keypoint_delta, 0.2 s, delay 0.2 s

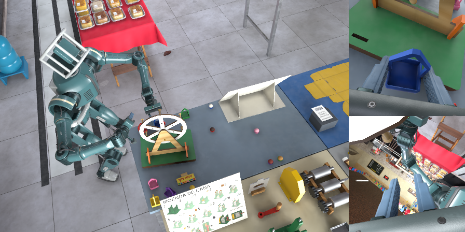R -364 1282 993, 13 32 94, -67 73 -15, 24. L -246 1530 1125, 27 62 -74, -94 1 -34, 52. Base. Camera 1631, -7 79 61, 100 9 0

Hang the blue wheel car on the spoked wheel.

R500500500 L471458424468498502466499476 B500500500
